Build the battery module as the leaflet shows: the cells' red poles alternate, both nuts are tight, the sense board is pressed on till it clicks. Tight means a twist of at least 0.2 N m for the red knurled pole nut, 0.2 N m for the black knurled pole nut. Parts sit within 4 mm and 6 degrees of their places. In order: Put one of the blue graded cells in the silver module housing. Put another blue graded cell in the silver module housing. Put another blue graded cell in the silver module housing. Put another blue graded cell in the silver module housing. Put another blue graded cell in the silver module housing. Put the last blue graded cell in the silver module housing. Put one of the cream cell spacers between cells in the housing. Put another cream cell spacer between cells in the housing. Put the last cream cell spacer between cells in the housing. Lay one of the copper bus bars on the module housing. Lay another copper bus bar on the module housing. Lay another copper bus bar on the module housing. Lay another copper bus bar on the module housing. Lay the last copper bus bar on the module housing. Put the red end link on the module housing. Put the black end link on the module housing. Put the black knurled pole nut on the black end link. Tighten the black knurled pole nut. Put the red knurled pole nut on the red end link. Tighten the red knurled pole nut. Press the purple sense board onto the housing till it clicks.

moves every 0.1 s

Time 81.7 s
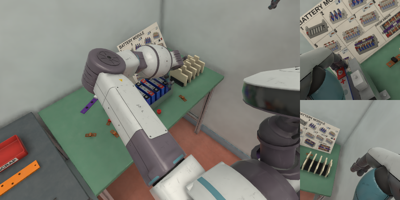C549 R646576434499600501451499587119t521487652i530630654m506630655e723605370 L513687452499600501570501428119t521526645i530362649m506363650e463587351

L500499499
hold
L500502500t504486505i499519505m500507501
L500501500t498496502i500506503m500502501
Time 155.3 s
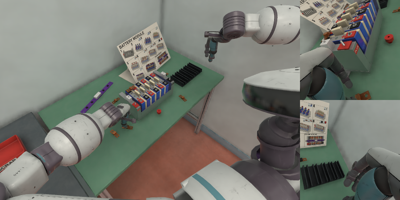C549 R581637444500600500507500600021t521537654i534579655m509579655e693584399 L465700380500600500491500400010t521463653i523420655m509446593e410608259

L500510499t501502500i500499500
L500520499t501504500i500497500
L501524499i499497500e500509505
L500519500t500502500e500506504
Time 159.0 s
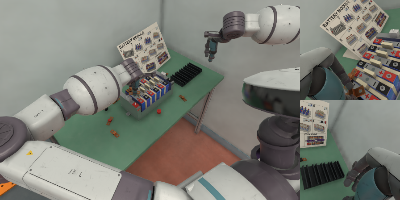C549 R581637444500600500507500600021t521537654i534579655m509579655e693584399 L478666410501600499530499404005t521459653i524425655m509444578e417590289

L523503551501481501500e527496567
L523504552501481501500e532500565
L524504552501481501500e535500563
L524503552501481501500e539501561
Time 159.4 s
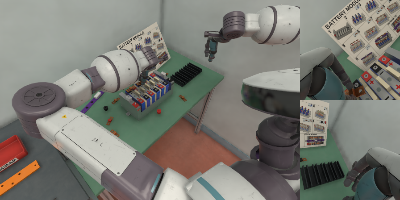C549 R581636444500600500507500600021t521537654i534579655m509579655e693584399 L488667431501600499554499416005t521459653i524425655m509444578e429589316

L523505552500481501500e543503559
L523506551500481501500e546505556
L522508549501482501500e546510551
L520512543501484501500e544512544
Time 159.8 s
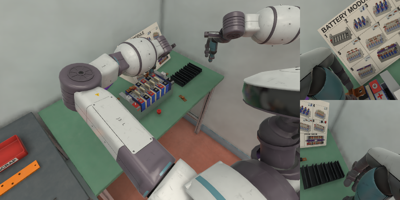C549 R581637444500600500507500600021t521537654i534579655m509579655e693584399 L497670452501600499574498433005t521459653i524425655m509444578e448591339

L512516528501490501500e530513529
L504519513501495501500e515511514
L499516502
hold
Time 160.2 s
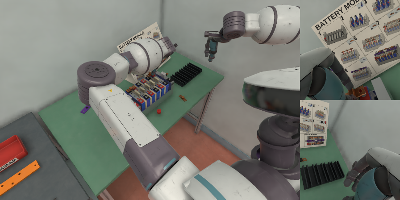C549 R580637445500600500507500600021t521537654i534579655m509579655e693584399 L499675457500600499579499439005t521459653i524425655m509444578e456596347

hold
hold
hold
hold
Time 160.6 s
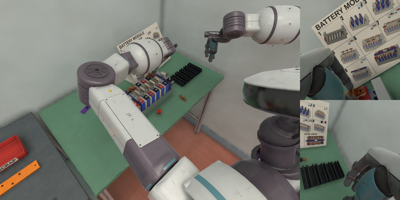C549 R581637445500600500507500600021t521537654i534579655m509579655e693584399 L499676457500600500579500438005t521459653i524425655m509444578e456596347

L500504500501502500500
L500508500501503501500
L500510500501502501500
L501509500
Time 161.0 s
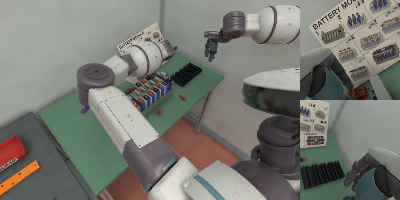C549 R581637444500600500507500600021t521537654i534579655m509579655e693584399 L499678457499600501577501436005t521459653i524425655m509444578e455597347

L500506500t503486496
L500502500
hold
hold
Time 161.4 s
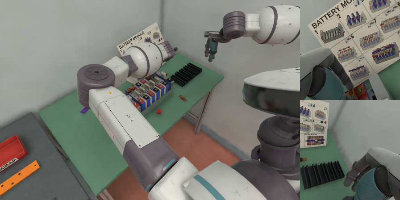C549 R581637444500600500507500600021t521537654i534579655m509579655e693584399 L499679457499600501577501436005t522459653i524425655m509444578e455598347

L499501501t502490497i502511496
L499500501t501496499i501504499
L499500501t499500500i500499500
Lt500501500
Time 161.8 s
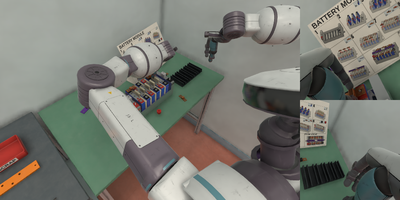C549 R581637444500600500507500600021t521537654i534579655m509579655e693584399 L499679457499600501577501436007t521461653i524423655m509444578e455598347

Li499499500
hold
Lt500502500i499497500
Lt500503500i499496500
Li500497500
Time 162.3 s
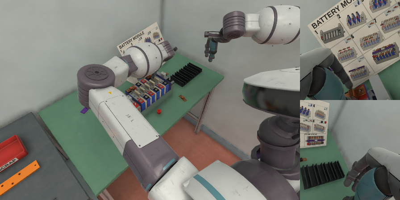C549 R581637444500600500507500600021t521537654i534579655m509579655e693584399 L499679457499600501577501436012t521464653i523420655m509444578e455598347

Lt500501500m500502503
Lt500499500m500501505
Lm500500507
Li500501499m500500506
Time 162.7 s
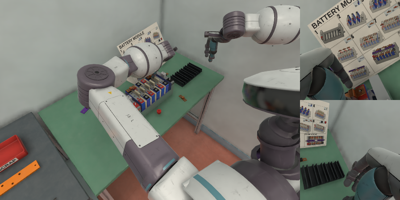C549 R581637444500600500507500600021t521537654i534579655m509579655e693584399 L499679457499600501577501436011t521464653i523419655m509445585e455598347

hold
Lm499500503
L500499500m499500503
L500490500
L497480499m500500503e497488496
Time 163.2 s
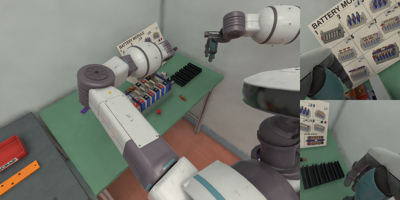C549 R581637444500600500507500600021t521537654i534579655m509579655e693584399 L499678457499600501577501436010t521464653i523420655m508446589e455598347

L483478492m500500503e488484488
L468484484499499500500e477488478
L455492480500498499500m500500502e471495473
L451499478500498499500e469497469
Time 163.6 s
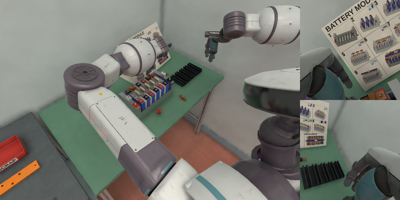C549 R581637444500600500507500600021t521537654i534579655m509579655e693584399 L488671452499600501578501437010t521464653i523420655m508446592e447593339

L450502478
L452502478499499500500
L452503478499498500500e475501470
L452504478499498500500e477500470
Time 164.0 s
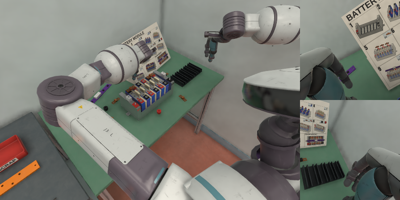C549 R581637444500600500507500600021t521537654i534579655m509579655e693584399 L467672443500600501579501439010t521464653i523420655m508446593e435593326

L452510478499498500500e478504470
L454517480500498500500e480510472
L460529482e484515478
L467538485500499500500e488517483
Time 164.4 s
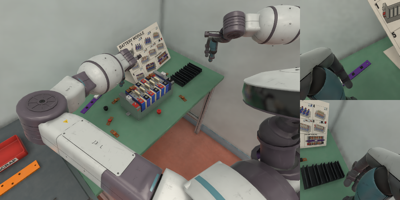C549 R581636444500600500507500600021t521537654i534579655m509579655e693584399 L449679434500600500581500441010t521464653i523420655m508446593e427596314

L477544490e493520491
L486543495500499500500e497521497
L493539496e499519500
L497528499
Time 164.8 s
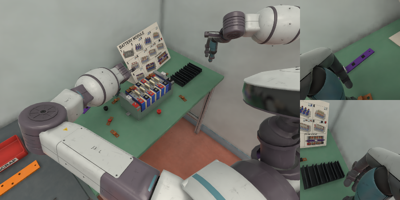C549 R581637444500600500507500600021t521537654i534579655m509579655e693584399 L442696431500600499581499442010t521464653i523420655m508446593e425605312

L499513500
hold
hold
hold
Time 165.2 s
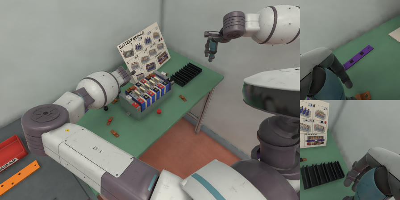C549 R581637444500600500507500600021t521537654i534579655m509579655e693584399 L442700431500600500581500442010t521464653i523420655m508446593e425607312

L501511500t500502500i500498500
L501522501500501500500t500504500i499497500
L501526500
L499519500e502507504
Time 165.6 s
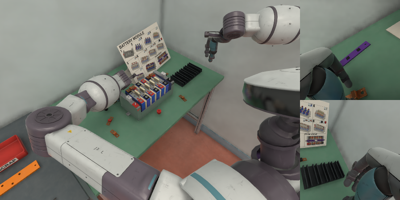C549 R581637444500600500507500600021t521537654i534579655m509579655e693584399 L442707431500600499581500441014t521467653i523418655m508446593e426611313

L500510500i500499500
hold
L501502500
hold
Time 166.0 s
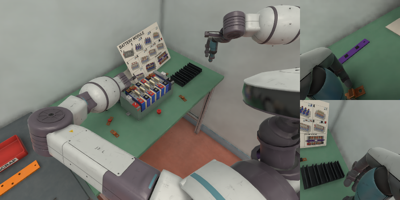C549 R581637444500600500507500600021t521537654i534579655m509579655e693584399 L442709431500600500581500441015t521467653i523417655m508446593e426611314

Lt500498500i500501500
Lt500495500i500504500
hold
Lt500494500i500504500
Lt500495500i500505500
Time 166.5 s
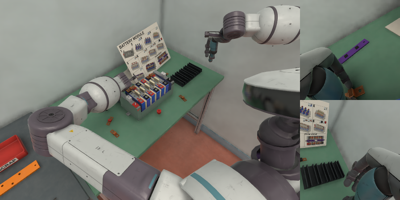C549 R581637444500600500507500600021t521537654i534579655m509579655e693584399 L442709431500600500581500441010t521463654i523421655m508446593e426611314

Lt501494500i501505500
Lt501493499i501505500
L499501500t500498499i500503500
L499495500t501493498i501505498m500500499
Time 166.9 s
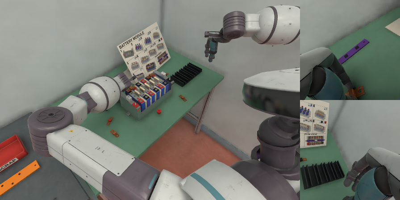C549 R581637444500600500507500600021t521537654i534579655m509579655e693584399 L442709431500600500581500441006t521461654i524424655m508446593e426611314

L500488500t501488497i501510497m500501496
L500482500t502484495i502514495
L500482500m500500496
L500488500m500500496
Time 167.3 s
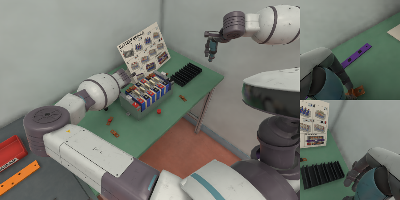C549 R581637444500600500507500600021t521537654i534579655m509579655e693584399 L442702431500600500581500441003t521459653i524424655m508446588e426609313

Lt501486496m500500496
Lm500500496
hold
L500498500t502486496m500500496
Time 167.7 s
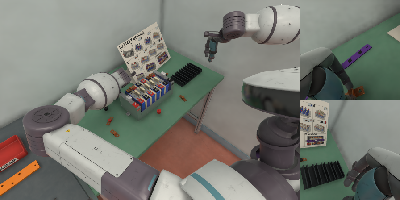C549 R581637445500600500507500600021t521537654i534579655m509579655e693584399 L442702431500600500581500441003t521459653i524424655m509446584e425608313

L501488499e500492500
L502475500m500500496e499485497
L507461502e500479498
L514454503500501500500m500499498e502476501
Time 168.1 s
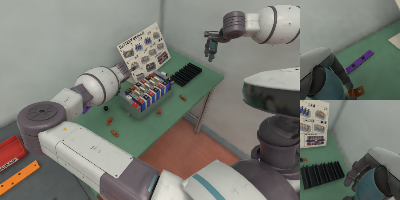C549 R580637444500600500507500600021t521537654i534579655m509579655e693584399 L444690432500600500581500441004t521459653i524424655m509446579e425603312

L524453506e505475505
L532458509499502500500
L541467511499503500500
L547475513499504500500e515487521
